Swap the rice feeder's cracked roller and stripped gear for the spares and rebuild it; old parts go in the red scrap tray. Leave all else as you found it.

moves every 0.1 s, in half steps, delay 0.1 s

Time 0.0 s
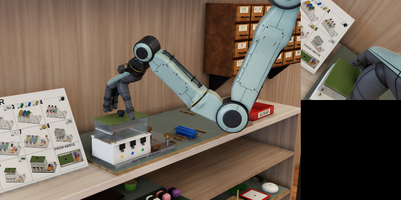C514 R474598590500600500432500574115t519487648i527625649m505626650r484626645e567590557

hold
R500494500
R500484500
R502472511500494500500
R504464527500486500500
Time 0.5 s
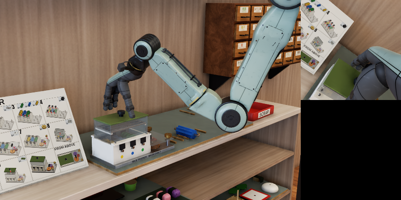C514 R474594591500600500431500572115t519487648i527625649m505626650r484626645e565590557

R503468541500482500500
R503478548500478500500
R502486540500482500500
R502490526500488500500
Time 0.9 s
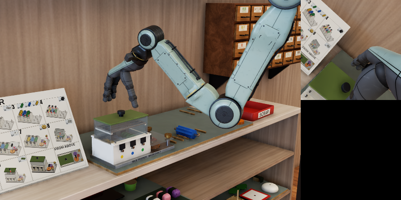C514 R475589600500600500421500562115t519487648i527625649m505626650r484626645e563588563

R501494513500494500500
R502498504500498500500
hold
hold
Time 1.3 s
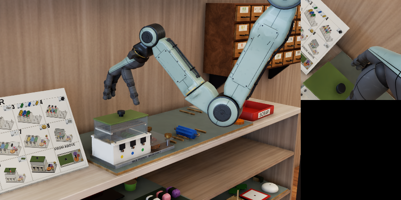C514 R475588602500600500419500559115t519487648i527625649m505626650r484626645e562588564

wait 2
Ri501500500m501500500r500488501
Ri502500500m502500500r500451492
Ri503500500m502500500r501430465
Rm502500500r503442438
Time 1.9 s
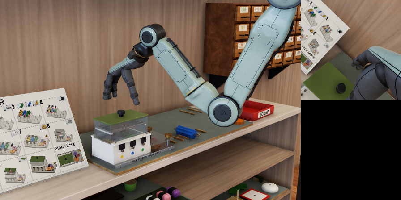C514 R475588602500600500419500559115t519487648i528625649m506626650r484606646e562588564

Rr502474446
hold
Rr501500491
hold
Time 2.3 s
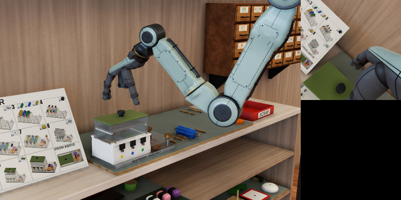C514 R475588602500600500419500559115t519487647i530625649m508626650r487549581e562588564

R498500499r500500499
R498500496 B500500498
R499500494 B501500497
R502500494500498500500 B502500495
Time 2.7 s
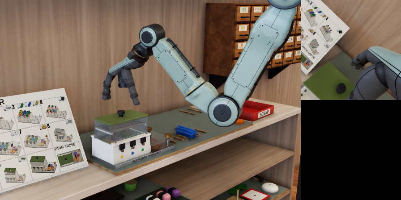C514 R475588602500600500420500559115t519487647i530625649m508626650r487549580e562588564

R500500493 B502500493
R498500489500498500500 B502500491
R498500484500498500500 B502500490
R497500479500496500500 B503500489
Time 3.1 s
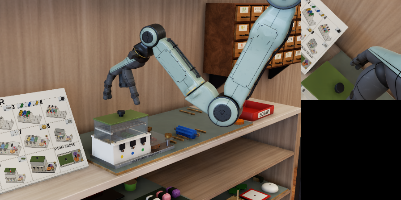C514 R476588603500600500420500560115t519487647i530625649m508626650r487549580e563588565

R496500476500496500500 B504500488
R494500475500496500500 B504500486
R492500471500496500500 B504500485
R494500468500494500500 B504500484
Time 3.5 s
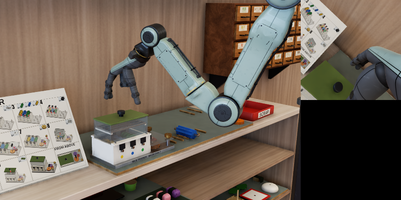C514 R476588604500600500420500561115t519487647i530625649m508626650r487549580e563588566

R493500464500494500500 B505500482
R492500461500494500500 B505500481
R490500460498492499500 B505500480
R488500458498492499500 B506500480
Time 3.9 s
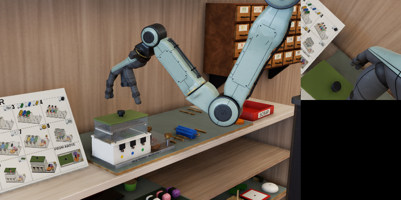C514 R477588605500600501421500562115t519487647i530625649m508626650r487549580e563589568

R490500454499492502500 B506500479
R490500453499492502500 B506500478
R488500450500492500500 B506500477
R487500450500490500500 B506500477
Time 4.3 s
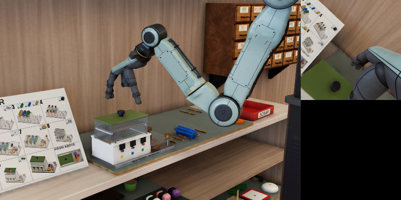C514 R477589606500600500421500562115t519487647i530625649m508626650r487549580e564589570

R487500449498490499500 B506500477
R487500447498492499500 B507500476
R486500447500492500500 B507500476
R486500446500490500500 B507500476
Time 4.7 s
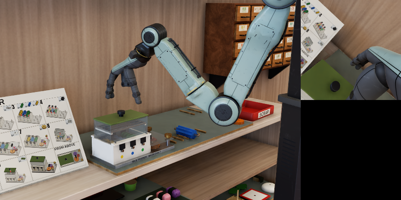C514 R477589607500600500422500562115t519487647i530625649m508626650r487549580e564590572

R485500444498490499500 B506500476
R486500445498490499500 B506500476
R487498446499490502500 B506500476
R486500446499490502500 B507500476
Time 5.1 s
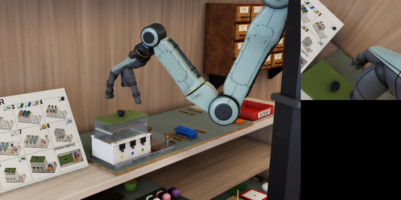C514 R477588606500600500422500562115t519487647i530625649m508626650r487549580e564590574

R485500446498490499500 B507500477
R486500447498490500500 B506500478
R485500447500490500500 B505500479
R486500448500490500500 B506500479
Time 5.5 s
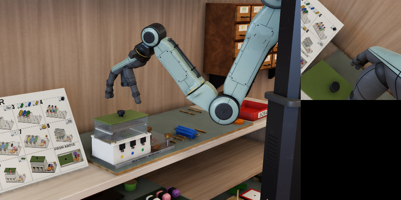C514 R477589606500600500421500562115t519487647i530625649m508626650r487549580e564590576

R487500451500492500500 B506500480
R487500457498492500500 B505500481
R488500458498492500500 B505500482
R490500456500492500500 B505500483
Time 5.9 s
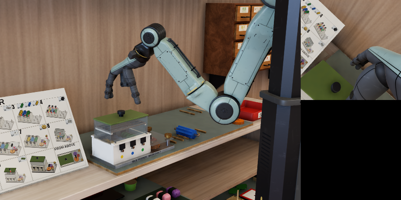C514 R476588606500600500421500561115t519487647i530625649m508626650r487549580e564590577

R489500458500492500500 B504500484
R490500463498494502500 B504500486
R492500465498494502500 B504500487
R491500469500494500500 B503500488
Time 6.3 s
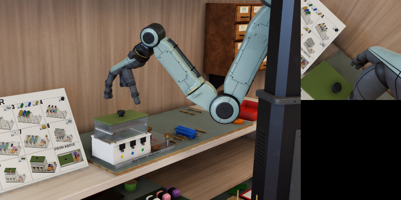C514 R476588605500600500421500561115t519487647i530625649m508626650r487549580e565590578

R492500471500494500500 B502500490
R494500473500496500500 B502500492
R493500478500496500500 B502500493
R495500484500496500500 B502500494
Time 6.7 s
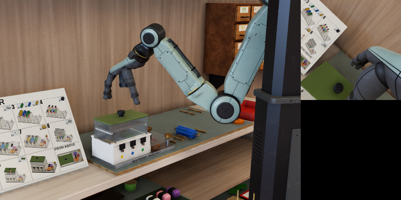C514 R476589604500600500420500560115t519487647i530625649m508626650r487549580e565590579

R495500486 B501500496
R497498488500498500500 B501500498
R498498490500498500500
R498500494498498500500
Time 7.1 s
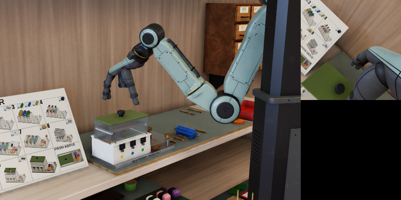C514 R475589603500600500420500560115t519487647i530625649m508626650r487549580e564590579

R498500496
R498500498
hold
hold
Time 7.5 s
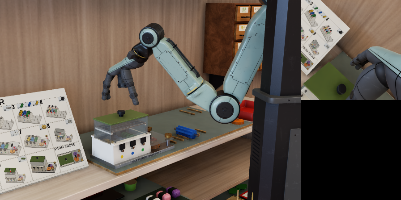C514 R475589602500600500419500559115t519487647i530625649m508626650r487549580e564589579

hold
hold
E510500
E535500
E567500
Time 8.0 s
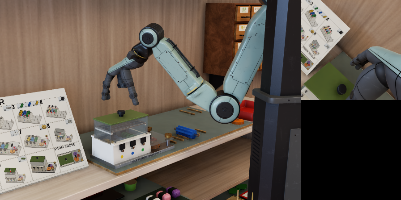C514 R475589601500600500419500559115t519487647i530625649m508626650r487549580e564589579

E593500
E602500
E590500
E561500
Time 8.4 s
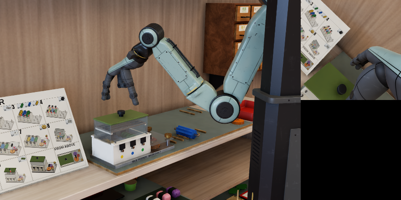C514 R475589601500600500419500559115t519487647i530625649m508626650r487549580e564589579

hold
hold
hold
hold
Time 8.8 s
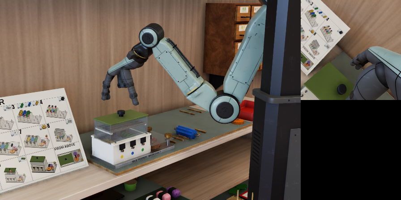C514 R475589601500600500419500559115t519487647i530625649m508626650r487549580e564589579

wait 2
R502500501t500501500i500497501m500499500
R505498503t500504501i500493501m500496500
Rt500507501i500490501m500492500
R502500501t500509501i500490500m500490500
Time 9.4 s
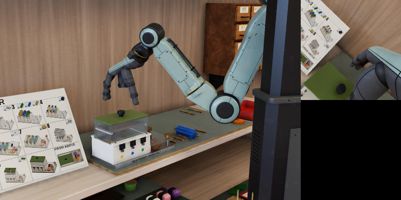C514 R475588602500600500419500559112t520490648i530619650m508623650r487549580e564590579

Rt500511500i500490499m500489500
Rt500511500i500490500m500489500
Rt500511500i500490500m500489500
Rt500510500i500490500m500490500
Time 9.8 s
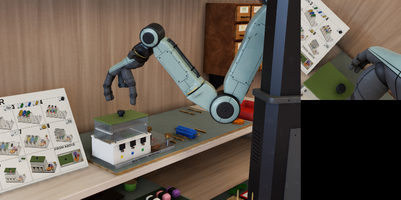C514 R475588602500600500419500559085t520503649i530606650m508609650r487549580e564590579

Rt500511500i500489500m500490500
Rt500510500i500489500m500489500
Rt500510500i500495500m500489500
Rt500510500i500495500m500495500
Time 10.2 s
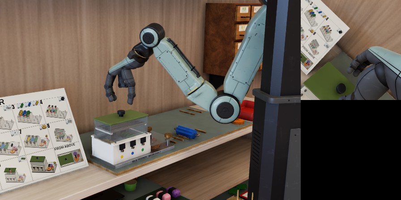C514 R475588602500600500419500559058t520516649i530592650m508595650r487549580e564590579

Rt500502500i500496500m500495500
Rt500502500m500496500
Rt500502500m500498500
Rt501514498i500493499m500494499r500500497
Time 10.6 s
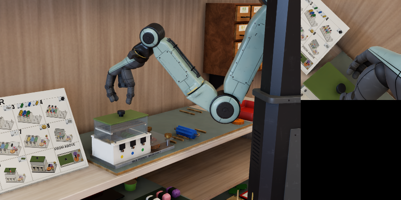C514 R475588602500600500419500559047t520522649i530588650m508588650r487549580e564590579

Rt500502500i501500500m500499500r500499500
Rr500500501
Rm500502500
hold
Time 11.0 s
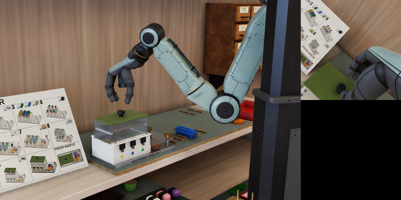C514 R475588602500600500419500559042t520526649i531587650m508587650r487548579e564590579

Rm500501500
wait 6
R500508500
R500518500
R502530501
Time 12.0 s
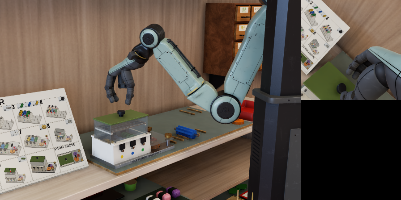C514 R475590602500600500419500559044t520525649i531587650m508588650r487549580e566590579

R502538501
R500536500502502501500
R500530500t500502500i500498500m500499500
R500520500t500506500i500494500m500495500
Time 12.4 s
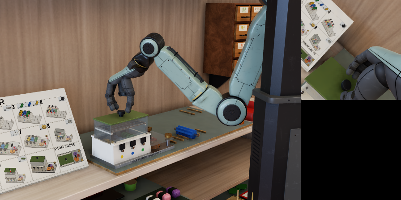C514 R475598602500600500420500560043t520525649i531587650m508588650r487549580e571592578

R500512500
Rt500505500i500494500m500495500
Rt500504500i500494500m500495500
Rt500504500i500494500m500495500
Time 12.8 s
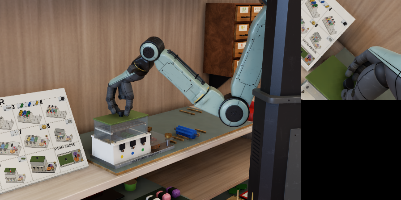C514 R475600602500600500420500560031t520531649i531580650m508582650r487549580e572592578

Rt500505500i500494500m500495500
Rt500505500i500494500m500495500
Rt499500500i500494500m500495500
Ri499499499m500495500
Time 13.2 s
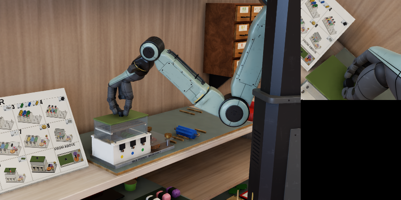C514 R475599602500600500420500560021t520534649i531574651m508576650r487549580e572592578

Rt500503499i499497499m501500500
Rt501509498i499496499m500500499r500500499
Rt501514497i499494499m500498499r500500496
Rt501512497m500497498
Ri499493498m500496499r500500496
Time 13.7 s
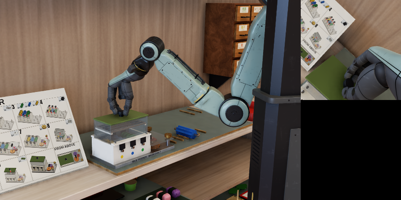C514 R475600602500600500420500560019t520535649i531573651m508574650r487549578e572592578

R499498502r500500497
R499488502r500500497
R501476506r500500497
R500468524t500510498r500501497
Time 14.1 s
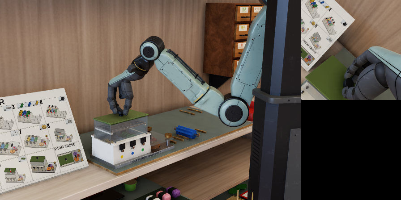C514 R475599602500600500420500560019t520536649i531573651m508574650r487549574e571592578

R498468548
R497480581t499512497r500501497
R498498611t497514496i498492497m500498498r500501497
R496504617t500512497i498492498m500497499
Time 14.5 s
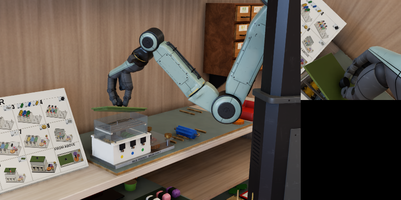C514 R475592611500600500420500559013t520539648i531571650m508571649r487550570e566590582

R496502610r499501498
R495500604t500491503i501504502m500503502r500498511
R495500604t499493503i501502502m500500502r500498512
R496502600t500497502i501499501m500498501
